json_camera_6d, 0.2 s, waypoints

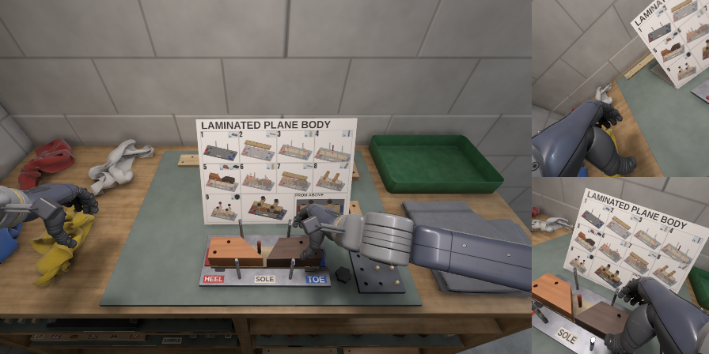R 82 142 583, -37 66 66, -5 -72 69, 67, tips 15 6 124, 21 87 126, 4 88 125, -13 88 122, -27 89 109. L -378 97 516, -1 69 72, 0 72 -69, 66, tips 15 -6 124, 20 -87 125, 4 -88 125, -13 -88 122, -28 -90 109. Base. Head 0 46. Camera 643, 0 -69 -72
{"right": {"position": [0.082, 0.142, 0.583], "rotation": [-0.928, -0.221, -0.299, -0.052, -0.719, 0.693], "gripper": 0.067, "thumb": [0.015, 0.006, 0.124], "index": [0.021, 0.087, 0.126], "middle": [0.004, 0.088, 0.125], "ring": [-0.013, 0.088, 0.122], "little": [-0.027, 0.089, 0.109]}, "left": {"position": [-0.378, 0.097, 0.516], "rotation": [1.000, 0.004, 0.005, 0.000, 0.721, -0.693], "gripper": 0.066, "thumb": [0.015, -0.006, 0.124], "index": [0.020, -0.087, 0.125], "middle": [0.004, -0.088, 0.125], "ring": [-0.013, -0.088, 0.122], "little": [-0.028, -0.090, 0.109]}, "base": [0.000, 0.000, 0.000], "head": [-0.001, 0.802]}

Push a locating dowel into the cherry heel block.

{"right": {"position": [0.081, 0.124, 0.564], "rotation": [-0.928, -0.221, -0.299, -0.053, -0.718, 0.694], "gripper": 0.067, "thumb": [0.015, 0.005, 0.124], "index": [0.021, 0.088, 0.126], "middle": [0.004, 0.088, 0.125], "ring": [-0.013, 0.088, 0.122], "little": [-0.028, 0.089, 0.109]}, "left": {"position": [-0.378, 0.097, 0.516], "rotation": [1.000, 0.003, 0.004, 0.000, 0.721, -0.693], "gripper": 0.066, "thumb": [0.015, -0.006, 0.124], "index": [0.020, -0.088, 0.125], "middle": [0.004, -0.088, 0.125], "ring": [-0.013, -0.089, 0.122], "little": [-0.028, -0.090, 0.109]}, "base": [0.000, 0.000, 0.000], "head": [-0.002, 0.802]}
